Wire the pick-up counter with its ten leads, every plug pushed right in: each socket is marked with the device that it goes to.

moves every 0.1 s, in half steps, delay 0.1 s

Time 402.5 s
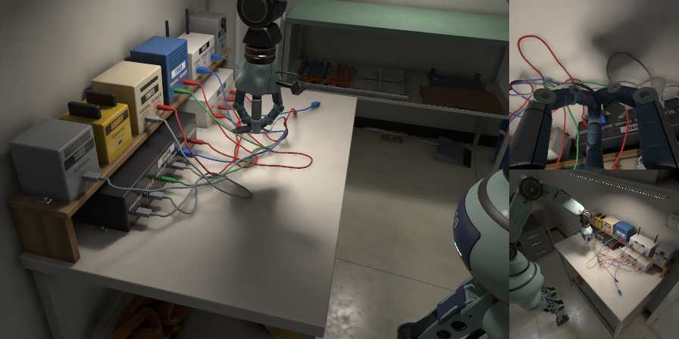C533 R503602458500600500409500458000t500493632i509503633m496503633e565486430

B500504500
B500506500
B500507500
B500508500
B500509500
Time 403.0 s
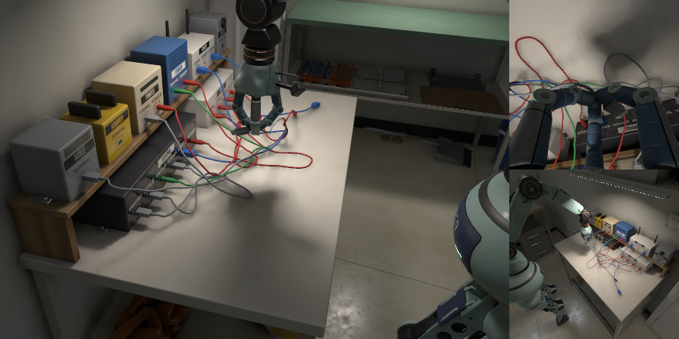C533 R502602455500600500409500458000t500493632i509503633m496503633e564486427

B500510500
B500510500
B500509500
B500508499
B500507499
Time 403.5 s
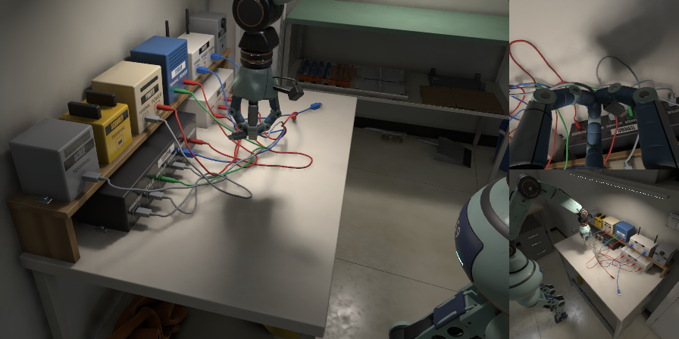C533 R501602451500600500409500458000t500493632i509503633m496503633e563486422

B500505500
B500503501
hold
hold
hold
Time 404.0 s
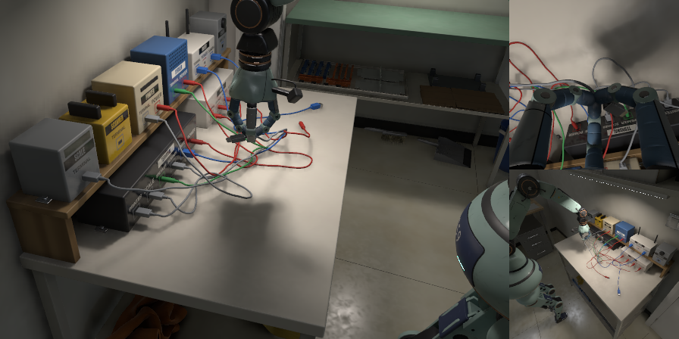C533 R500602449500600500409500458000t500493632i509503633m496503633e562486421

hold
R499500498
R492500495500502500500
R481500488501506502500
R467500478501512502500
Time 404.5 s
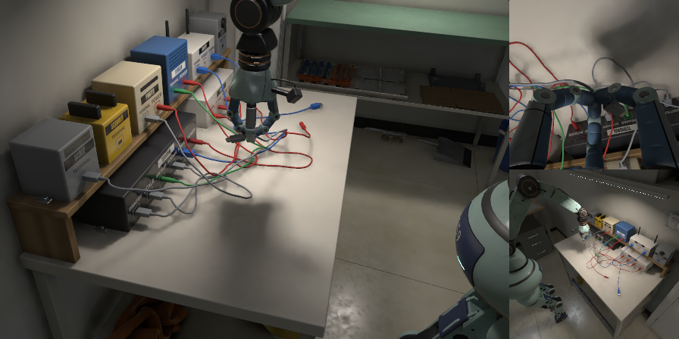C533 R499602448500600500409500460000t500493632i509503633m496503633e561486420

R452500468501516504500
R444500463501518504500
R441500462499518504500
R441500462499518504500
R439498462500520506500
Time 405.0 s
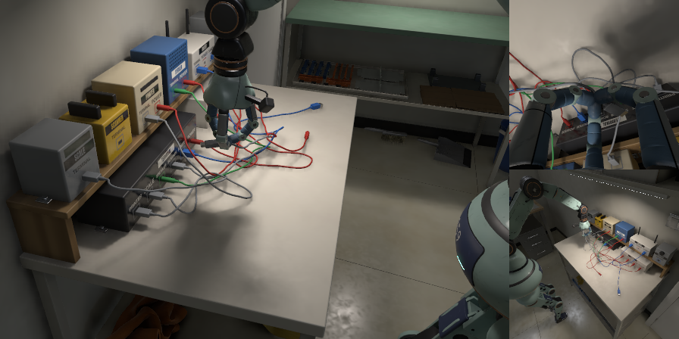C533 R485602439497600501403497474000t500493632i509503633m496503633e555492416

R441498460500520506500
R441500462498518505500
R442500468498520505500
R442502474499520504500
R445504488499520504500
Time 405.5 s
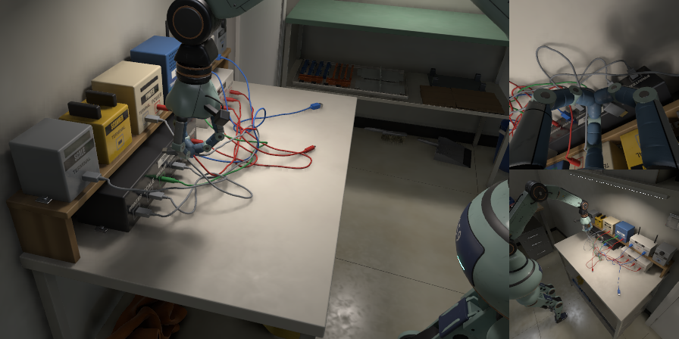C533 R469602430493600502400493493000t500493632i509503633m496503633e547500412

R449506500499522503500
R451506505498522501500
R454506508498520501500
R466504506499514503500
R482502502499508503500
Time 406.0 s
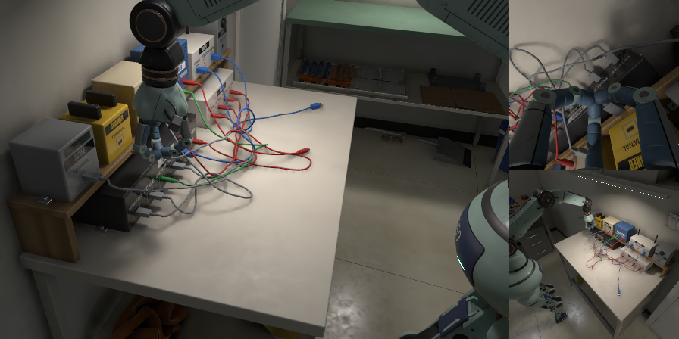C533 R455604430493600502401493512000t500493632i509503633m496503633e540512413

R492500501
hold
hold
hold
R497496510498500505500
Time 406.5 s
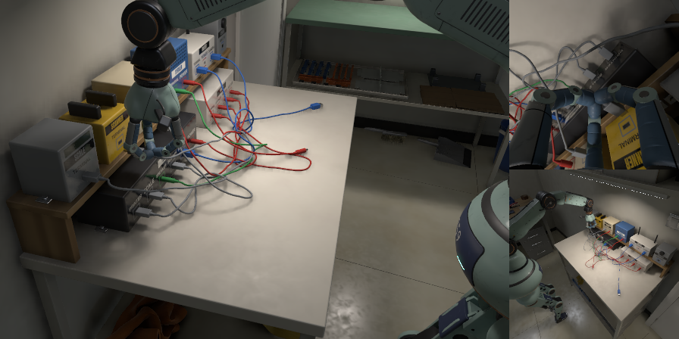C533 R454604430492600501401492514000t500493632i509503633m496503633e539514413

R492494518495500508500
R489496521493500509500
R490498519495500508500
R492500514
R493502505
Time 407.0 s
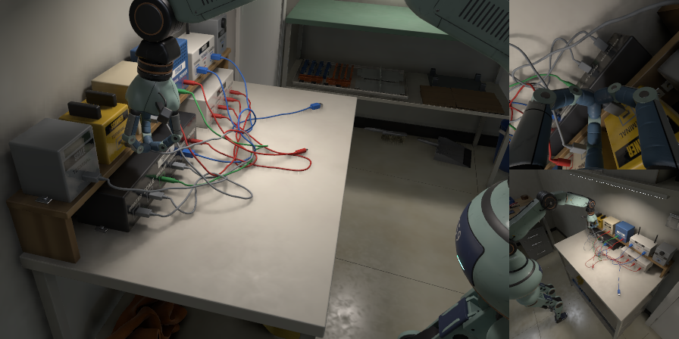C533 R451603435485599497402486515000t500493632i509503633m496503633e540513416

R492504503
R492502503
R495502504
R495502504i484493487
R494502502t500513489i481491483m518489482
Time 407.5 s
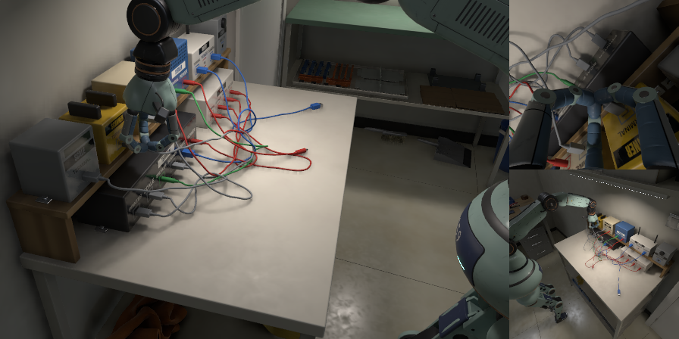C533 R450604436485599497402486515000t500493632i509503633m496503633e539516417

R492502503t500516487i478490479m521488478
Rt500518485i476488476m523486474
Rt500520482i474487472m525485470
Rt500522480i472486468m527484466
Rt500522479i471486466m528484464
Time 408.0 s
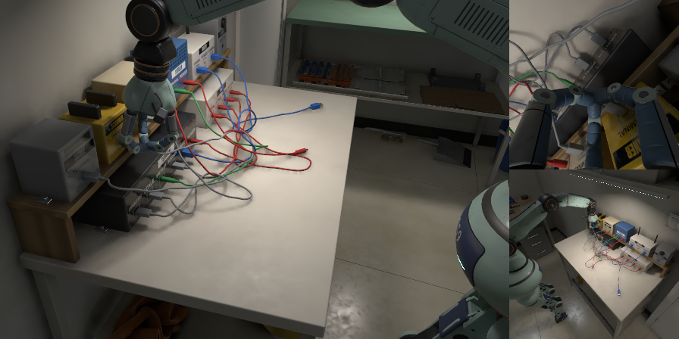C533 R449604436485599497402486515000t500493632i509503632m496502632e539517417

hold
R494498500
R493496498
R489496500
R485496501
R484498504
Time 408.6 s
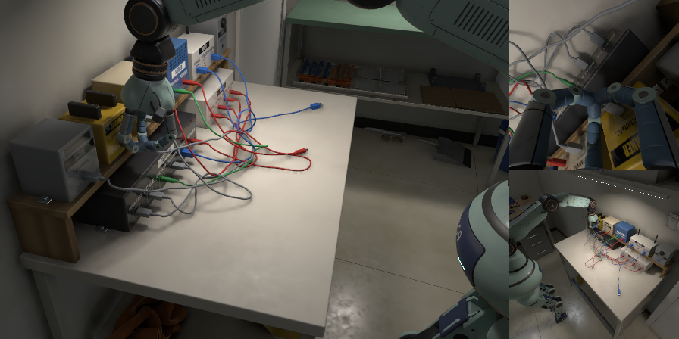C533 R448603436485599497402486515000t500493632i509503632m497502632e538518417

R484500504
R484500504
R481500505t500523479m527484465
R477502508
R476504509i472487467
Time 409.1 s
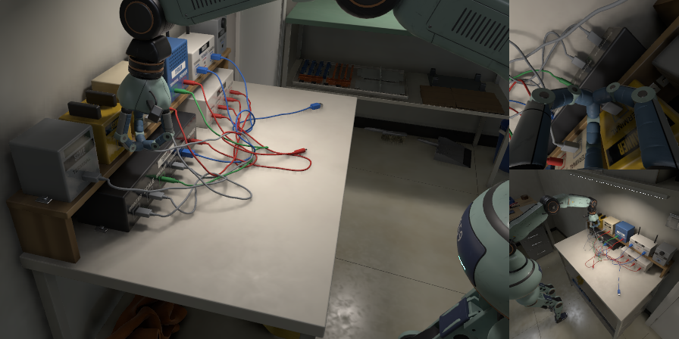C533 R447603436486599497402486515000t500491632i508501632m496500632e537521417

R475506507
R477508506
R477502506
R479496506
R482498504
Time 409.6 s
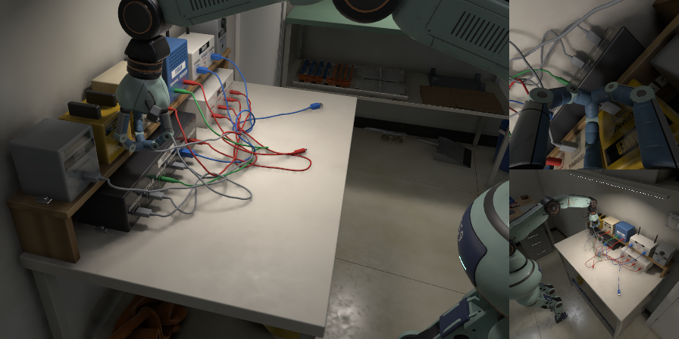C533 R447602436486599497402486515000t500490632i508499632m496499632e537522417

R491502503
R497504503
R501504502
hold
hold
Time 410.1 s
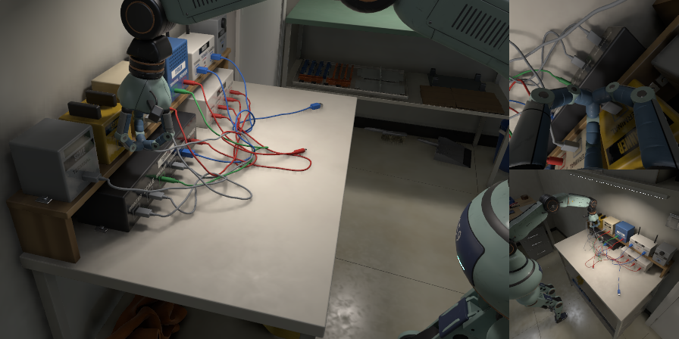C533 R447603436485599497402485515000t500492632i508501632m497500632e538519417

hold
Rt500524479i472487468m527486466
Rt500517486i478491478m520490477
Rt500502496i494500493m503500493
Rt500491500i507507500m489508500
Rt500489501i509508501m486509501
Rt500488502i509509502m486509502
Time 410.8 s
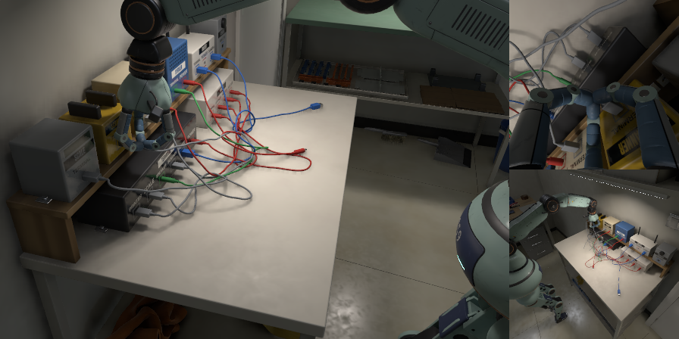C533 R447603436485599497402485515006t500488631i512503631m492504630e538519417

Rt500491502i506508502m493504502
Rt500492503i502504501m498501501
hold
R502500499i498499500
Rm501500500
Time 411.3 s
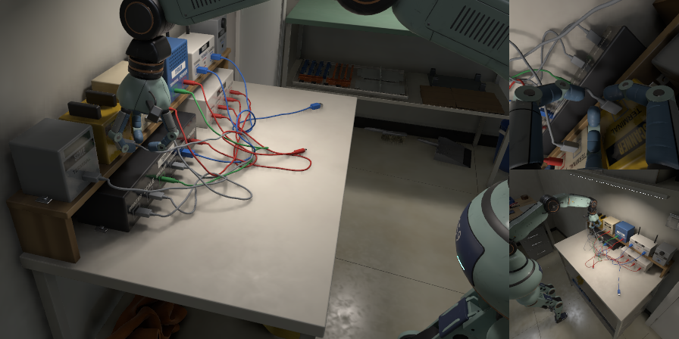C533 R447603436485599497402486515027t500478633i519511633m483510633e538519417

Rt500499501
Rt500500501
R500498500t500501500i498499499
R506492498t500502500i499499499
R516484496t500502500
R537478491t500502500
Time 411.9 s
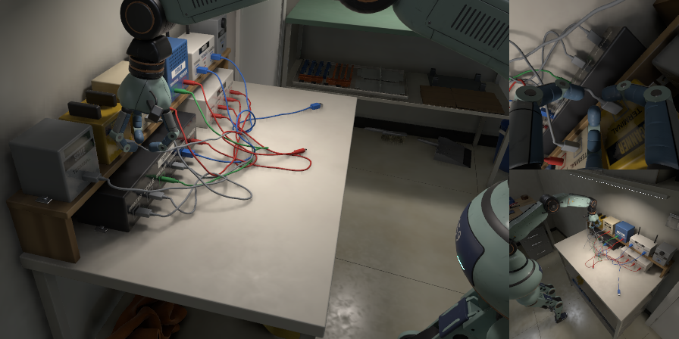C533 R448602436485599497402486515024t500478633i517510632m483510633e539516417

R562476484t500502499
R582480479
R589486476
R570492481
R543496489
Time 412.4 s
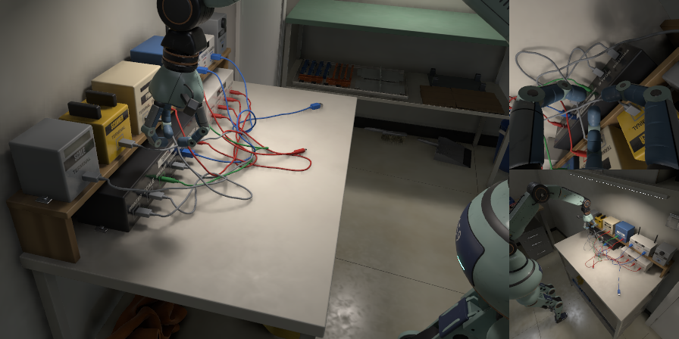C533 R467597431484599498402485515022t500481633i516509632m484510633e552494413

R519500495
R506500500
hold
hold
hold
B500498500
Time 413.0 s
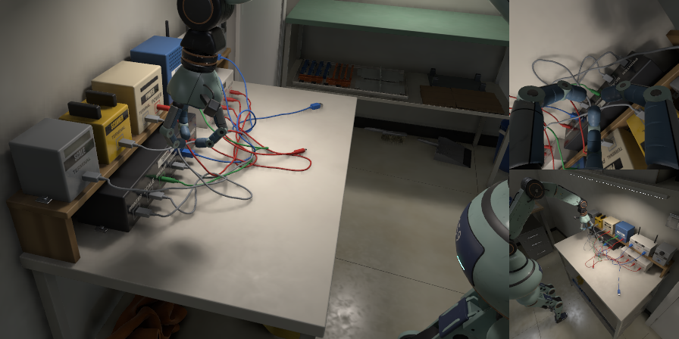C533 R471597430485599497402486515022t500481633i516509632m484510633e553492413

B500495500
B500492500
B500488500
B500485500
B500482500
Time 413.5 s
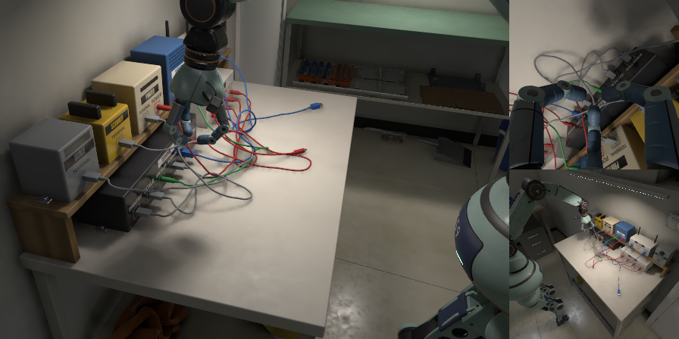C533 R472597435485599497402486515022t500481633i516509632m484510633e555492418

R500500500 B500479500
B500477500
B500474500
B500472500
B500469500
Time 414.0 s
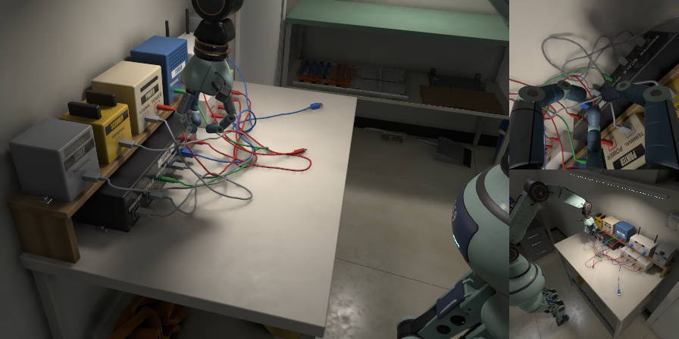C533 R475597447485599497402486515022t500481633i516509632m484510633e558492431

B500467501
B500465501
B500464500
B501463500
B501462500
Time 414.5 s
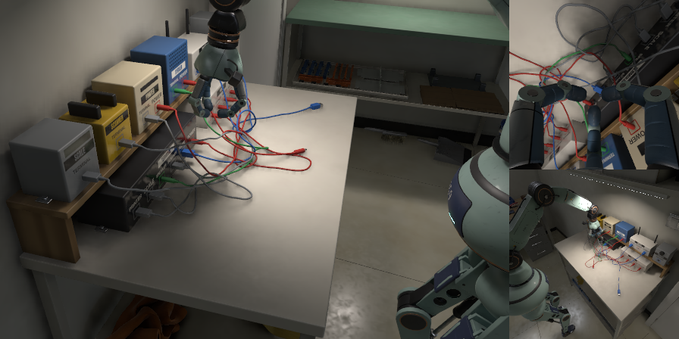C533 R480597466485599497402486515022t500481633i516509632m484510633e563492449

B500461500
B500461500
B500461500
B500461500
B500462500
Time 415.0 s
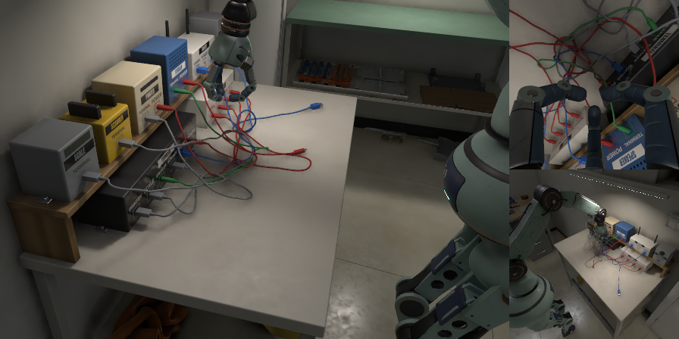C533 R486597486485599497402486515022t500481633i516509632m484510633e568492470

B500462500
B500464500
B500466501
B500468501
B500470500
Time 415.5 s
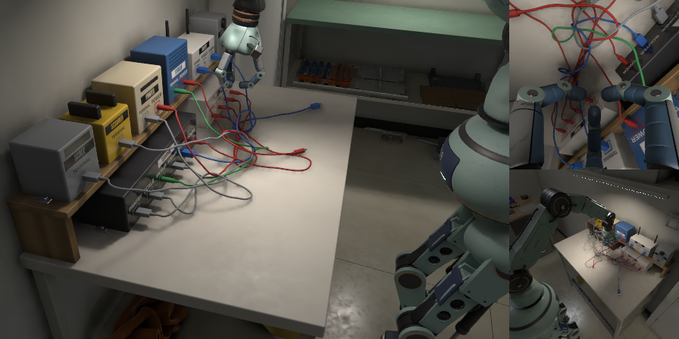C533 R491597505485599497402486515022t500481633i516509632m484510633e573492488

B500471500
B500474500
B500477500
B500480500
B500482500
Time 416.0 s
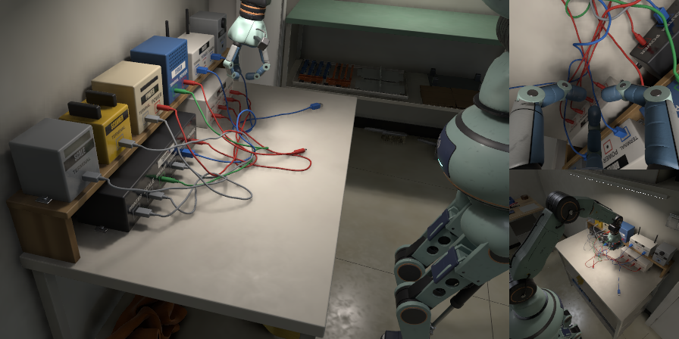C533 R494597518485599497402486515022t500481633i516509632m484510633e577492502

B500485500
B500489500
B500492500
B500495500
hold
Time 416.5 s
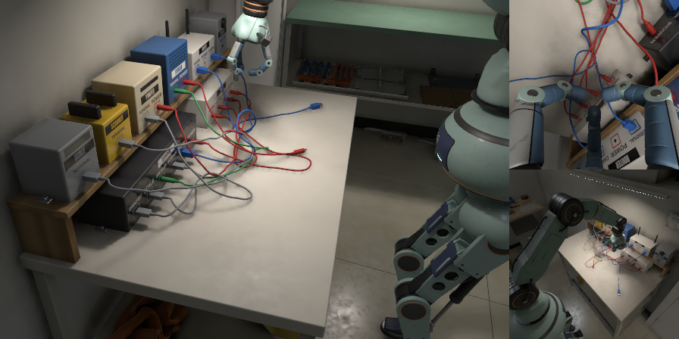C533 R496597524485599497402486515022t500481633i516509632m484510633e578492507

hold
hold
R508502493499510498500
R517502488497524497500
R530504478495542493500
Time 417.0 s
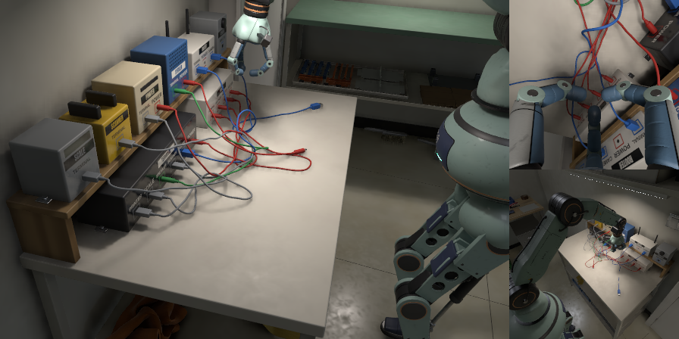C533 R497597522486599497404487523022t500481633i516509632m484510633e579492506

R544506469495558491500
R550510463494566489500
R552508462494570489500
R552510462496572489500
R550508463498570490500
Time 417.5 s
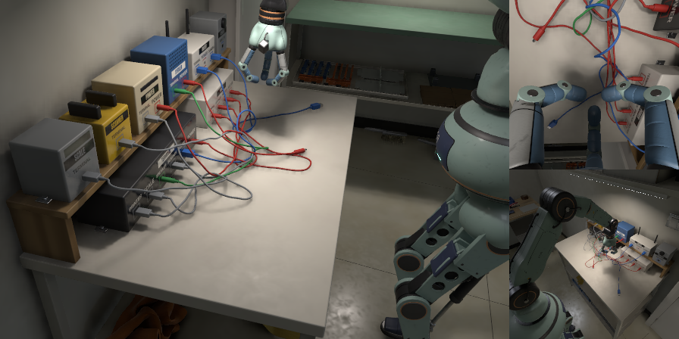C533 R511599513494600499434497575022t500481633i516509632m484510633e584486502

R550510461498570490500
R547512459499570492500
R541520455500570494500
R534526454501566496500
R527530452499564498500
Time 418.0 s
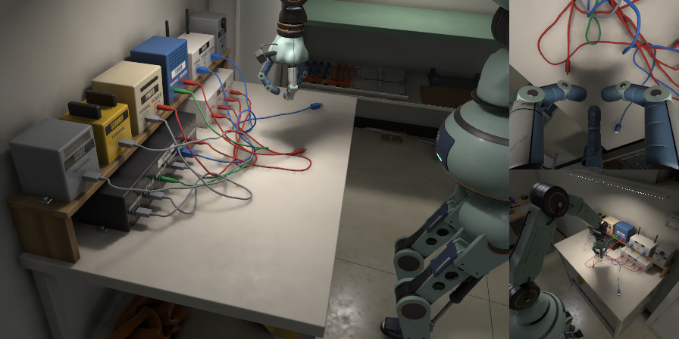C533 R523604501500600500493500600022t500481633i516509632m484510633e586483496

R526532448500564500500
R526534448500564500500
R526534448500566500500
R525534451500564500500
R525536451500562500500
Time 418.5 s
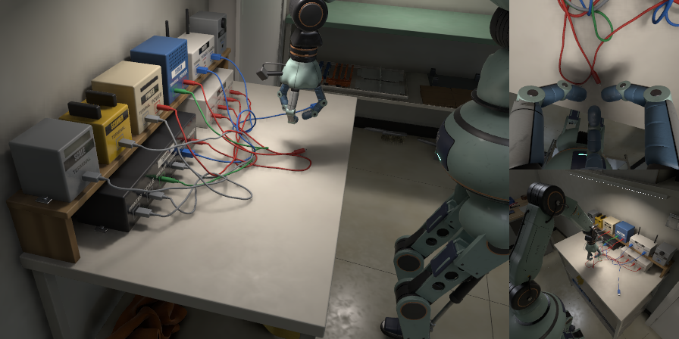C533 R529613487500600501551499586022t500481633i516509632m484510633e584484490

R520544461498550501500
R514550474498536501500
R508542486500518500500
R502530495500506500500
hold
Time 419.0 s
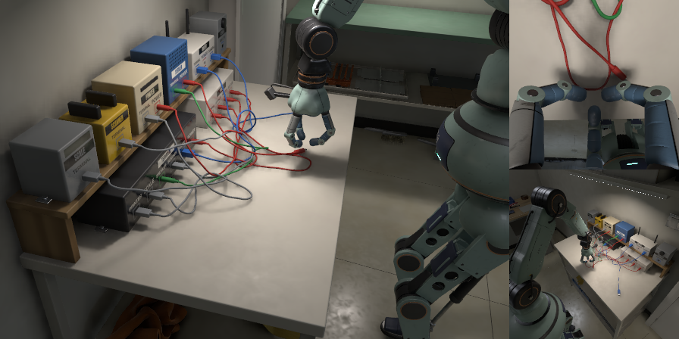C533 R533625480500600500573500568022t500481633i516509632m484510633e579489486

R500504500
hold
hold
R491510510t500501499i498499499m502498498
R481520518t500504498i494497497m506496496
R473532525t500502499i498499499m503498498
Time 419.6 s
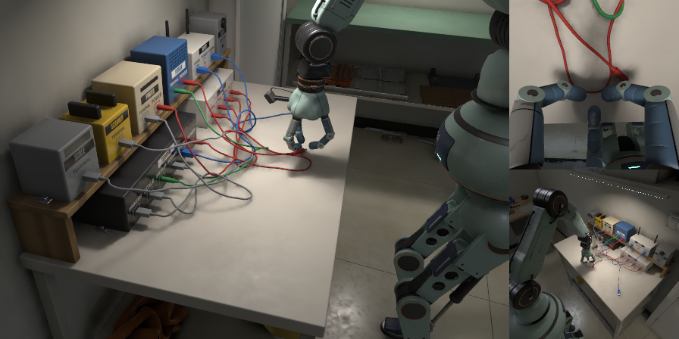C533 R531627481500600500573500568021t500481632i516509632m484509632e577492487

R468540529t500505498i494497497m506497497
R476540522t500499501i503501502m497502502
R489532510m497502503
R497524503t500497502
R498516501
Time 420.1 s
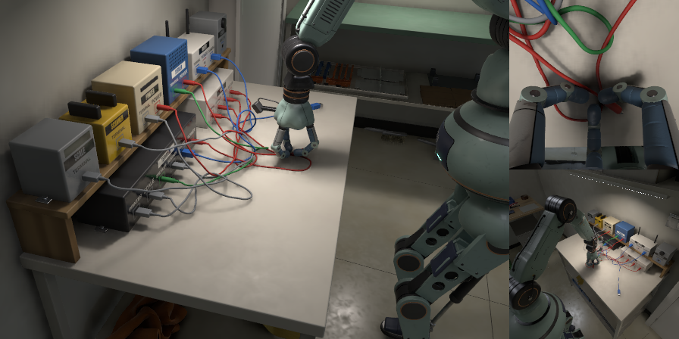C533 R526636487501600500573500568018t500483632i515508632m486508632e571500489

R500510500i501501501
hold
Ri502501503m499501500
hold
Rt500505501i499499503m504498501
R502504499i498499503
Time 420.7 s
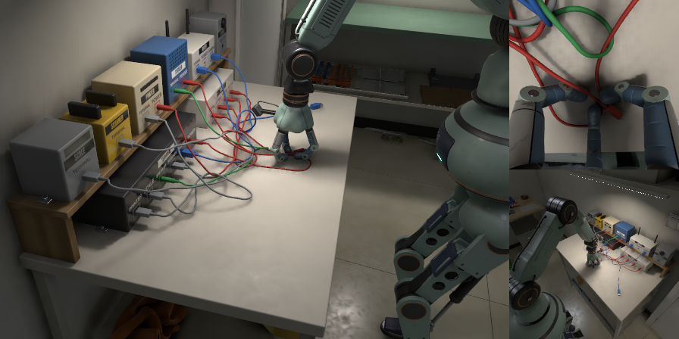C533 R526637487500600500573500568019t500482632i514508630m485509632e570500489

R502502499i502501502
Rt500505500m504497500
Rt500505500m505497500
Rt500505500
Rt500505500m505497500
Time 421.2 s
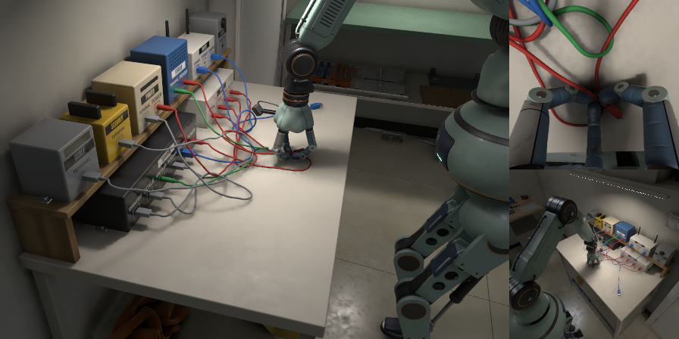C533 R526637487500600500573500568008t500491633i514508631m492505633e571500489

Rt500505500m505497500
Rt500505500
R500502500t500506499m505497499
R500498500t500507499m506496499
R500492500
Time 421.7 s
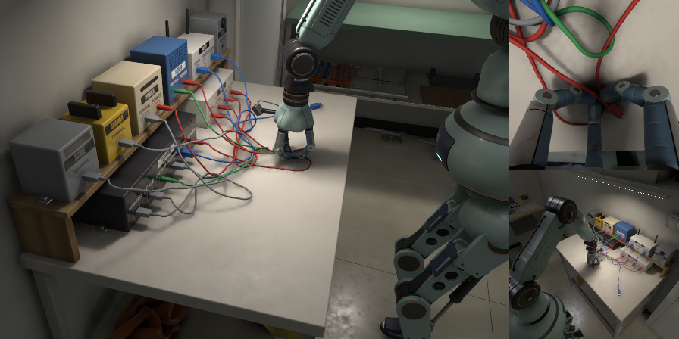C533 R526636486500600500573500568006t500494635i516509632m493505635e571500489

R500484500t500505496i497498499m506495495
R499472498t500511491i489494494m513490488
R499464498t500515487i483490489m519487481
R499474498t500516487i484490488m519486480
R500492500t500512491i489493492m515488486
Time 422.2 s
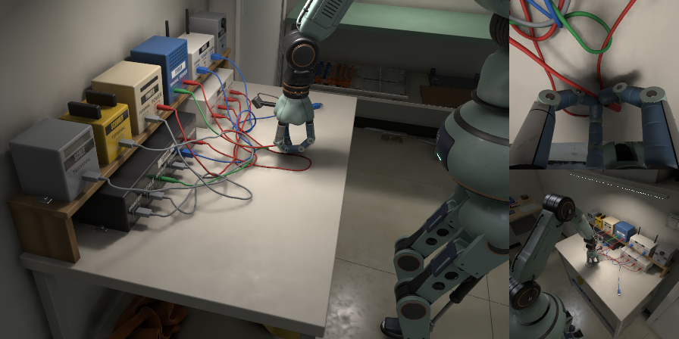C533 R525630486500600500573500568000t500497634i511507631m496506634e574495489

Rt500508494i495496496m510491491
hold
hold
hold
hold
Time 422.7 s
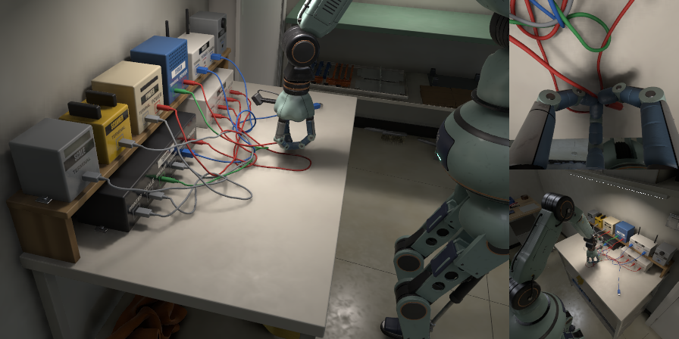C533 R525630486500600500573500568000t500497634i512507631m496506635e574495489

hold
R500498506500494500500t500512491i490494493m514488487
R500492517500484500500t500514489i487492490m517487483
R501486532500470500500
R501480544500456500500
R501476551500450500500
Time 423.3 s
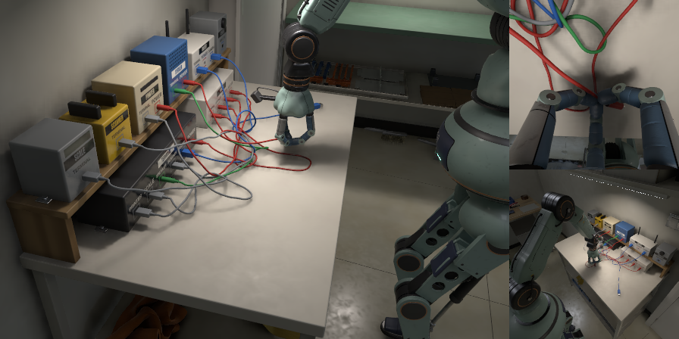C533 R526627491500600500561500579000t500497634i511507631m496506635e576493493

R501474555500446500500t500516486i485490487m520485479
R502474557500444500500t500518484i482489484m523483475
R501476555500444500500t500520481i480487480m525482470
R501478551502448499500t500522479i478486477m527481467
R500478547502454499500t500524476i476485473m529480462
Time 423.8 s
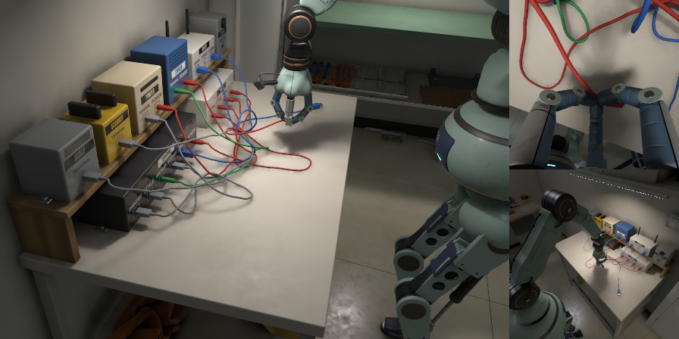C533 R526621506500600500514500599000t500498634i510507631m496506634e580490500

R500484534500466500500t500524474i475485472m529480460
R501490519500480500500t500522479i479487478m527481467
R501496508500490500500t500519483i482489483m524482473
Rt500515487i487491488m520485480
Rt500513490i489493491m518486484
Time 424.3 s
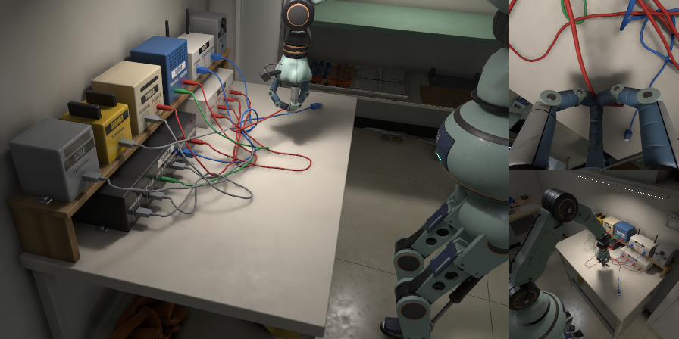C533 R526617513500600500491500600000t500498633i509506630m496506634e581488503

hold
hold
hold
Rt500514488
hold
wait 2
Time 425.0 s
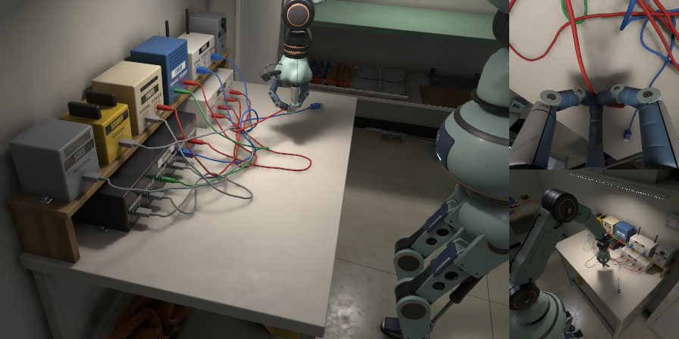C533 R526617512500600500491500600000t500498634i510506631m496506635e581488503

hold
hold
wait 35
R498500501
R493496509501494502500
R486490520502484506500
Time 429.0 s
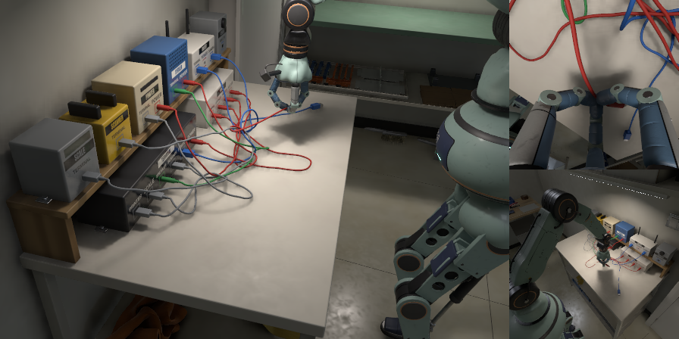C533 R526617513500600500491500600000t500498634i510506631m496506635e581488503

R475482537503470509500
R464476553505458513500
R459474562508452516500
R456470565511448517500
R456468565512448517500
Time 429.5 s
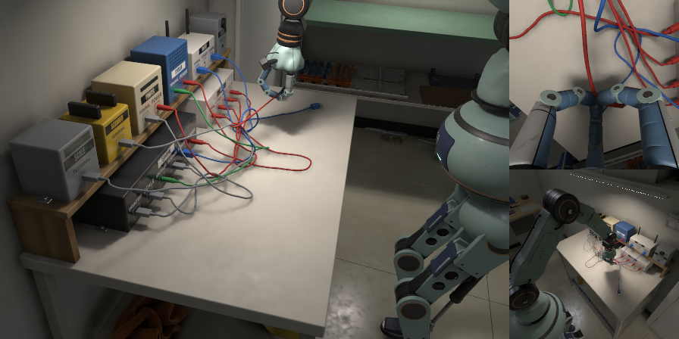C533 R517612526488599503458492590000t500498634i510506631m496506635e583488508

R454468566516448515500
R452472562517448513500
R448476557519450510500
R443484542517452506500
R437494525516454503500
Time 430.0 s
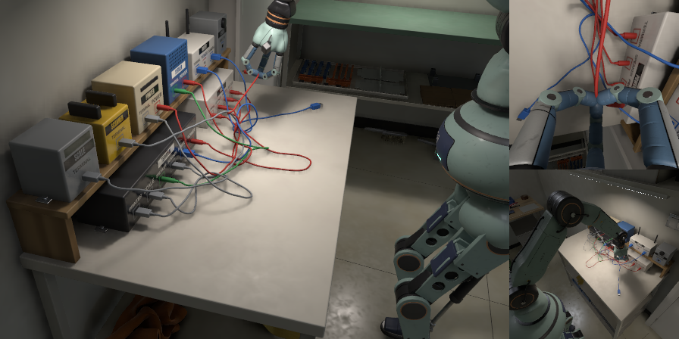C533 R503604542474596508423474558000t500498634i510506631m496506635e582490514

R433498514513460500500
R434502507510468498500
R442504500506480500500
R452504496504490501500
R466502495
